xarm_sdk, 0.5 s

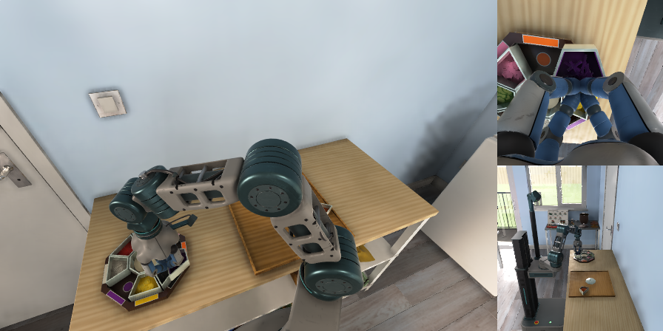R 381 248 111, 0 -1 -100, -78 62 0, 2, tips 0 -11 156, 10 0 157, 0 11 156, -10 0 156. Base. Camera 20 135 723, 71 -26 -65, -34 -94 0
arm.set_servo_cartesian([381.0, 247.6, 111.2, -179.8, -0.3, -128.4])
arm.set_gripper_position(12)
arm.move_thumb(0.0, -10.8, 155.6)
arm.move_index(10.5, 0.0, 156.8)
arm.move_middle(0.0, 10.6, 156.5)
arm.move_ring(-10.3, 0.0, 156.3)
base.move(0.0, 0.0, 0.0)

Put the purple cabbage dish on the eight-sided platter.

arm.set_servo_cartesian([380.2, 377.5, 102.0, -180.1, -0.3, -97.2])
arm.set_gripper_position(0)
arm.move_thumb(0.0, 15.2, 137.6)
arm.move_index(-30.4, 0.0, 120.8)
arm.move_middle(0.0, -29.1, 120.6)
arm.move_ring(29.2, 0.0, 121.7)
